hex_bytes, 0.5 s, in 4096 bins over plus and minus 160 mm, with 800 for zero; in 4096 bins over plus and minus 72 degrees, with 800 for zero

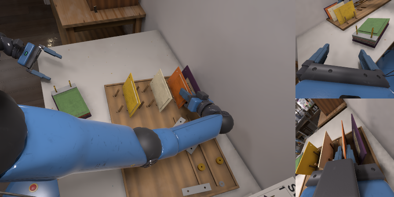R 233 682 530, -38 40 83, 90 34 25, 14. L -325 698 629, 91 37 -17, -34 44 -83, 94. Base. Camera 758, 9 81 58, 99 -11 0

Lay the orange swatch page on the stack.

9027EA783800800800FFF800800800800800800000800800800
